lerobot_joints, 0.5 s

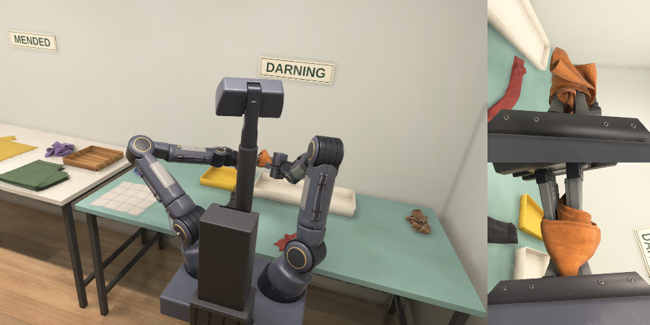R joints -64 22 -46 119 -41 -33 -51, 512 33 315, 74 65 -16, 24 -3 97, 19. L joints 64 33 92 122 -152 0 -173, 478 48 324, 63 -76 -18, 5 -19 98, 12. Torso joints 457. Base. Camera -789 -181 861, 89 22 -40, 28 -96 8
{"right_j1.pos": -63.6, "right_j2.pos": 21.6, "right_j3.pos": -45.9, "right_j4.pos": 118.9, "right_j5.pos": -41.3, "right_j6.pos": -33.1, "right_j7.pos": -51.0, "right_grip.pos": 17, "left_j1.pos": 64.0, "left_j2.pos": 32.6, "left_j3.pos": 92.0, "left_j4.pos": 121.7, "left_j5.pos": -152.0, "left_j6.pos": -0.1, "left_j7.pos": -173.4, "left_grip.pos": 11, "t1.pos": 457.3, "forward.pos": 0.0, "left.pos": 0.0, "turn_left.pos": 0.0}

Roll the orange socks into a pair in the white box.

{"right_j1.pos": -62.8, "right_j2.pos": 21.5, "right_j3.pos": -45.5, "right_j4.pos": 118.5, "right_j5.pos": -42.9, "right_j6.pos": -32.5, "right_j7.pos": -50.0, "right_grip.pos": 15, "left_j1.pos": 63.8, "left_j2.pos": 32.7, "left_j3.pos": 92.0, "left_j4.pos": 121.6, "left_j5.pos": -152.1, "left_j6.pos": 0.1, "left_j7.pos": -173.4, "left_grip.pos": 12, "t1.pos": 457.3, "forward.pos": 0.1, "left.pos": 0.0, "turn_left.pos": 0.0}
